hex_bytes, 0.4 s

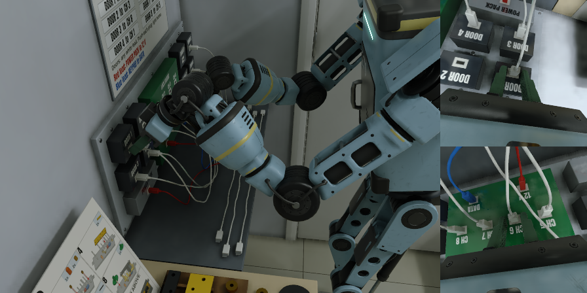R -168 636 1032, -69 71 13, -18 0 -98, 27. L -221 547 768, -70 71 12, -18 0 -98, 27. Base. Camera 1630, -3 59 81, 100 5 0

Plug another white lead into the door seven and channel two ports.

9437E66008097FF80AC1A8EC81B680793803798C1A7FC7FF800
